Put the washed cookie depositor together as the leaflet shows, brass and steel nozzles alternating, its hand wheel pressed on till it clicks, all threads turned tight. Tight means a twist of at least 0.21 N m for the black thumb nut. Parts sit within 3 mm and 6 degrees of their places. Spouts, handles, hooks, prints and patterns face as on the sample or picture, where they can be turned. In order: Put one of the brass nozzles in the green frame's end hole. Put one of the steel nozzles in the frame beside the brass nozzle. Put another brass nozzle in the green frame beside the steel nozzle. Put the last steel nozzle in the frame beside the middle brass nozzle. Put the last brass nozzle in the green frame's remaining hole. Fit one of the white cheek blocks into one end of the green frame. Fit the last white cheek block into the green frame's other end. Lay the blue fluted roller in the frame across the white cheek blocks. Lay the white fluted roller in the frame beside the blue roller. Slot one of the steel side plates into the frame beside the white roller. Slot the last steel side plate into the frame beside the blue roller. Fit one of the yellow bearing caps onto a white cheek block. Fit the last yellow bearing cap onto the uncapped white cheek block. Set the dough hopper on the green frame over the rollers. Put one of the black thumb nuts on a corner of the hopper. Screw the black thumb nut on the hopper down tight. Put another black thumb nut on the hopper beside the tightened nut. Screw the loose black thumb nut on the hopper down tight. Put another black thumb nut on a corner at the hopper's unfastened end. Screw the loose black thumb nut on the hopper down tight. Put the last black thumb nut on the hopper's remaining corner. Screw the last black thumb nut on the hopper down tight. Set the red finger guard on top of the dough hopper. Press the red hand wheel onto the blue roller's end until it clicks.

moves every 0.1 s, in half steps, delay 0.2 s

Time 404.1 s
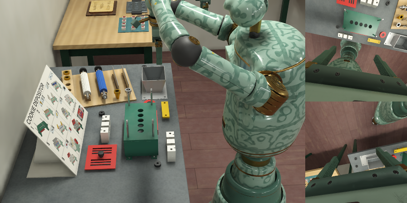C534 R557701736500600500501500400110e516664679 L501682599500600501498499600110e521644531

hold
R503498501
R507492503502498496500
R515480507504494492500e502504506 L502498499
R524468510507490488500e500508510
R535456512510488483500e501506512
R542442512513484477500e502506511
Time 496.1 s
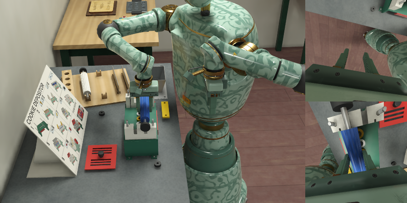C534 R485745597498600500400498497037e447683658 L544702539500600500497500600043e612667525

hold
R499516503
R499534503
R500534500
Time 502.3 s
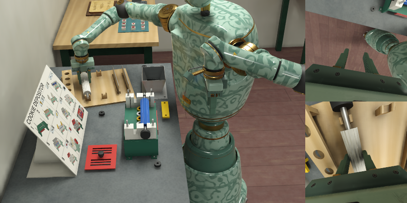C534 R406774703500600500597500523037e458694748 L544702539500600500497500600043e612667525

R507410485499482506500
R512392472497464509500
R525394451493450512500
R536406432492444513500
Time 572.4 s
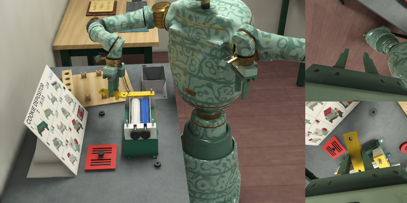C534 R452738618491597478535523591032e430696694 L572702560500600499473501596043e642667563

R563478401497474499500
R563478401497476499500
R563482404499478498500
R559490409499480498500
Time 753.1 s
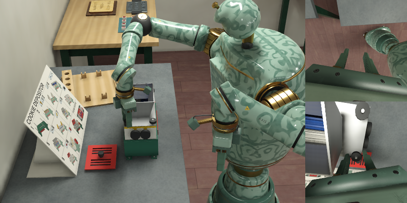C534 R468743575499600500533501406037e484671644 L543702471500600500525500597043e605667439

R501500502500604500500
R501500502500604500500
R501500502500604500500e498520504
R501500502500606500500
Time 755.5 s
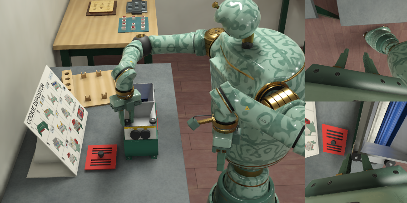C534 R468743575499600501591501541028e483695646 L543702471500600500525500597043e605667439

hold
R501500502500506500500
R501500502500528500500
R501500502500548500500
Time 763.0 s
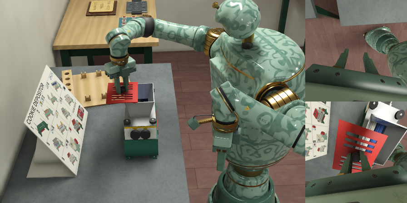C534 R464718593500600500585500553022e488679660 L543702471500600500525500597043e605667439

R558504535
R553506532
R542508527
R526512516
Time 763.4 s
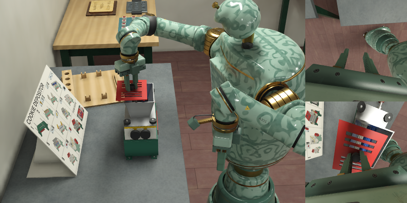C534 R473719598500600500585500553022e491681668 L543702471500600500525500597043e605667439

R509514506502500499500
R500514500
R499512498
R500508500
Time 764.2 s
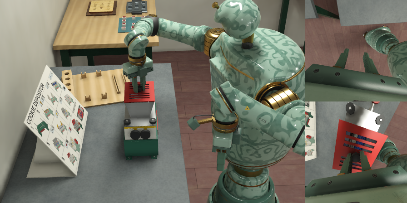C534 R480724603500600501585499553022e494684673 L543702471500600500525500597043e605667439

hold
R502502499
R502504499
R500504500
hold
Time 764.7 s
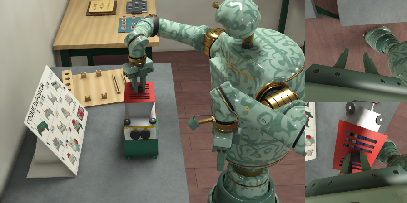C534 R480725603500600501585500553022e494684673 L543702471500600500525500597043e605667439

hold
R501502502500500500516
hold
hold
R500500500
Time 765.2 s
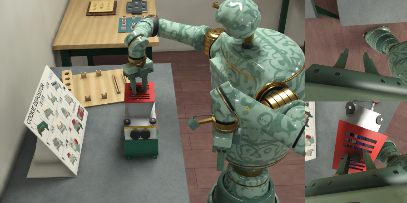C534 R480725603500600500585500553038e494684673 L543702471500600500525500597043e605667439

R500486500
R500460500
R503440515500496500500
R508436540500488500500
R512464571500482500500
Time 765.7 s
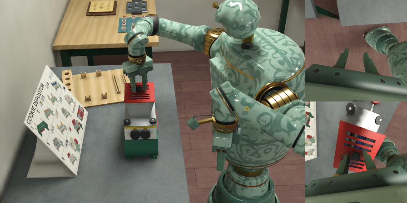C534 R480721603500600500585500553038e494682672 L543702471500600500525500597043e605667439

R517510595500476500500
R517542607500472500500
R518552609500470500500
R517552607500468500500
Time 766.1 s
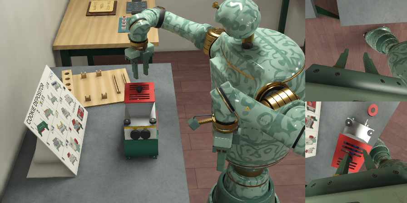C534 R482714617500600500578500563038e503679684 L543702471500600500525500597043e605667439

R516554605500466500500
R517562600501466502500
R514574592501466502500
R513586576500468500500
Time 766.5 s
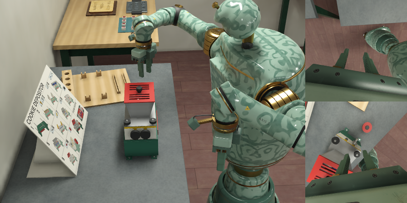C534 R486726640500600499560500580038e525684700 L543702471500600500525500597043e605667439

R510600556500470500500
R505610535501472502500
R502614518501474502500
R502602506501480502500
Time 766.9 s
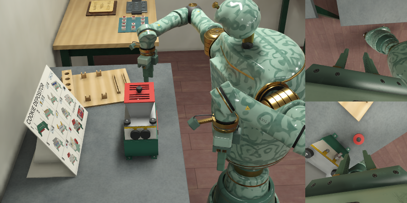C534 R488745657500600499539501592038e542685706 L543702471500600500525500597043e605667439

R500580500501488502500
R499550498500494500500
R499520498
R500504500
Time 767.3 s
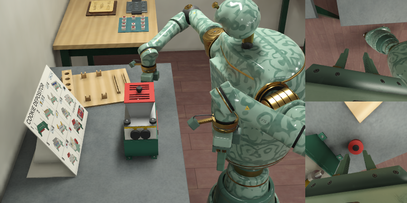C534 R489767659500600500524500597038e539686706 L543702471500600500525500597043e605667439

hold
hold
R498518501500500500540
R498536501501500502540
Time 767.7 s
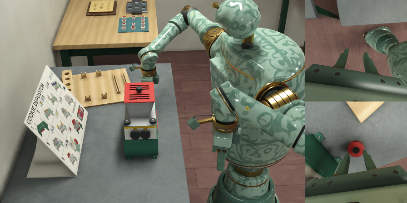C534 R489770659500600500523500597038e538687705 L543702471500600500525500597043e605667439

R498542501501500502540
R500538500
R500530500
R500520500
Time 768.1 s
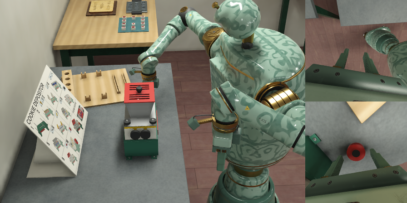C534 R488777660500600500523500597080e535688704 L543702471500600500525500597043e605667439

R500510500
hold
hold
hold
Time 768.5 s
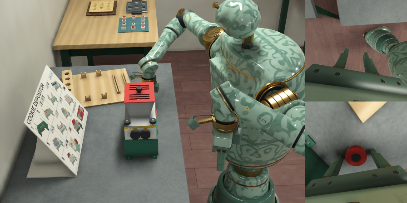C534 R488782660500600500523500597081e533689704 L543702471500600500525500597043e605667439

hold
R500500500498500501464
hold
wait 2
R499488498499494506500
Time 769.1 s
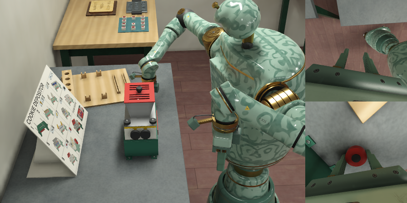C534 R488782660499600500523500597055e533689704 L543702471500600500525500597043e605667439

R496468498496486515500
R491460497487472531500e565482521
R487462492477456547500e592482522
R485468489470452552500
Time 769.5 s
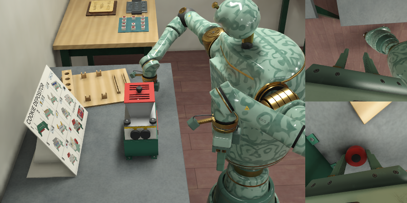C534 R488779659494600498518503598055e536688705 L543702471500600500525500597043e605667439

R488472486467454547500
R491478487467458540500
R490478490469464533500e540498502
R492482496473472528500e536522500
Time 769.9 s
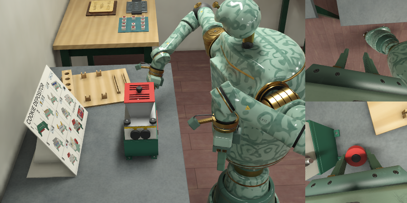C534 R485772657466590472481523595055e554684708 L543702471500600500525500597043e605667439

R495484496475474524500e535542498
R497484492474472522500
R498480487464466522500
R499472484454456524500
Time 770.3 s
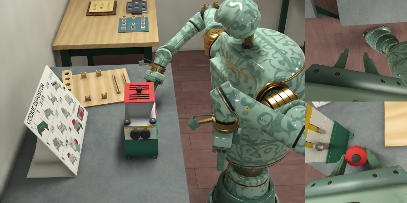C534 R484768655459573446453534582055e563687708 L543702471500600500525500597043e605667439

R499468484449454525500
R502470489458462519500e435506501
R503474493466470511500e398444507
R501480494470474509500e377434497
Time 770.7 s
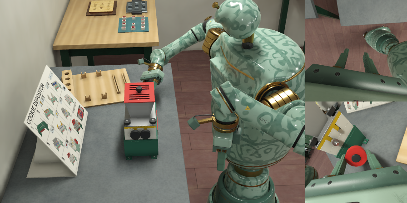C534 R483763652470545416427546551055e563703706 L543702471500600500525500597043e605667439

R498478494468474510500
R498468494461468507500
R500462493457464505500e384506454
R498474494471478503500
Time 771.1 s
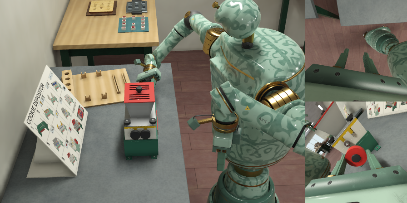C534 R484758651487520403416549522055e540692705 L543702471500600500525500597043e605667439

R502490496
hold
hold
hold
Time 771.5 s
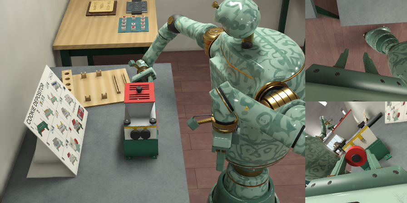C534 R483753650503500400413550498055e524694699 L543702471500600500525500597043e605667439

hold
R503498493500498500500
R503498483500496500500
R504500473
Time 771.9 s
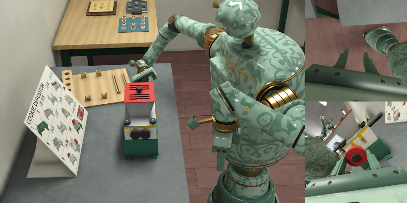C534 R484753650503500400413550498055e524693699 L543702471500600500525500597043e605667439

R502500467e507500503
R502498474e511502505
R501498484e507500503
R501498487e507500503
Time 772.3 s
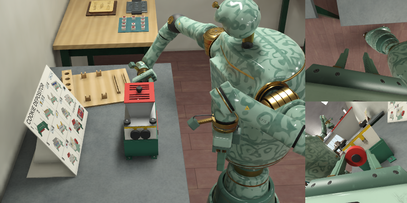C534 R484753645505500400413550496055e524694699 L543702471500600500525500597043e605667439

R500498486
hold
R500500493
hold
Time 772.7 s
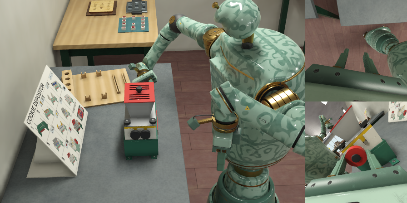C534 R484753642504500400413550496055e525694700 L543702471500600499525501597043e605667439

hold
hold
R499498503
R500498510
R500498510
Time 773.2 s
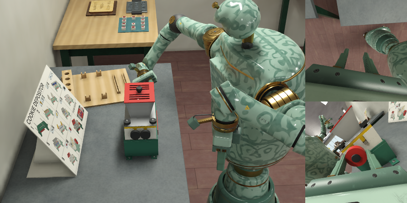C534 R484753642504500400413550496055e525694700 L543702471500600499525501597043e605667439

R502500506
hold
hold
R500498500502500499500
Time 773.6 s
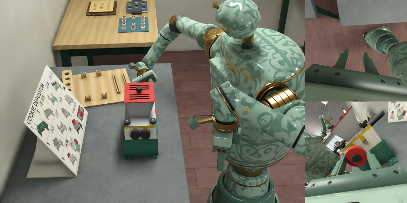C534 R484753644504500400413550496055e525694700 L543702471500600499525501597043e605667439

hold
R501498497
R502500492
R499500488
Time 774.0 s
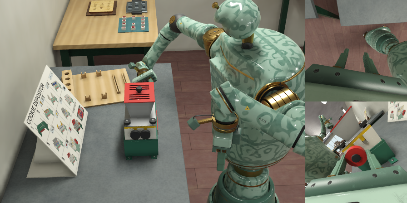C534 R484753644504500400414550496055e526694700 L543702471500600500525500597043e605667439

R499500488
R502498492e506504501
Re509504503
hold
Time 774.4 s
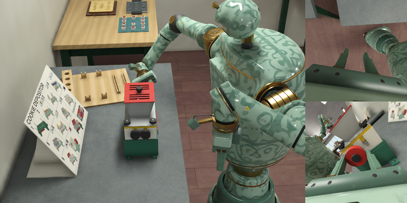C534 R484753642504500400414550496055e525694700 L543702471500600500525500597043e605667439

hold
hold
hold
R501500494
R499500488
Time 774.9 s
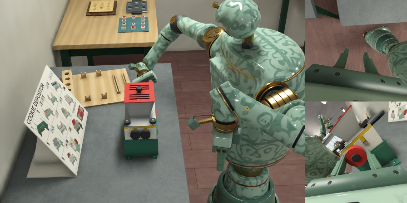C534 R484753641504500400414550496055e526695700 L543702471500600500525500597043e605667439

R501498487
R502498489
R500500490
R502500492
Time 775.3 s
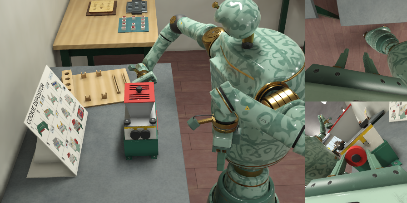C534 R484753639504500400414550496055e526695700 L543702471500600500525500597043e605667439

R500500493
hold
hold
R501498487
R500498483
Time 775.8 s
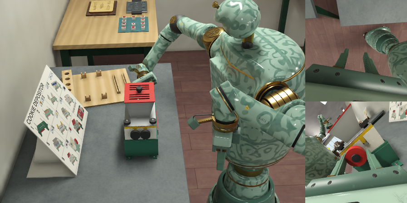C534 R484753638504500400414550496055e526695700 L543702471500600499525501597043e605667439

R501498480
R502498474
R501498473
R501498470
